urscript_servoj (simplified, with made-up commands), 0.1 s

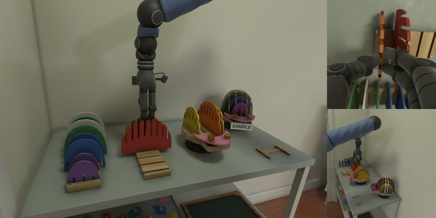R joints 112 20 -126 98 -58 18 17, 780 -63 944, -4 2 -100, -86 50 4, 0, tips 0 -13 176, 15 10 178, -15 10 177. Torso joints 717. Camera 266 432 1216, 62 -72 -32, -75 -66 5
servoj([1.9507, 0.3410, -2.2010, 1.7172, -1.0197, 0.3190, 0.2991])
rq_move(255)
set_thumb([0.000, -0.013, 0.176])
set_index([0.015, 0.010, 0.178])
set_middle([-0.015, 0.010, 0.177])
set_torso([0.717])

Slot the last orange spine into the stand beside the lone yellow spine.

servoj([1.9557, 0.3414, -2.1978, 1.7193, -1.0235, 0.3228, 0.3004])
set_thumb([0.000, 0.009, 0.165])
set_index([0.015, -0.007, 0.170])
set_middle([-0.015, -0.007, 0.170])
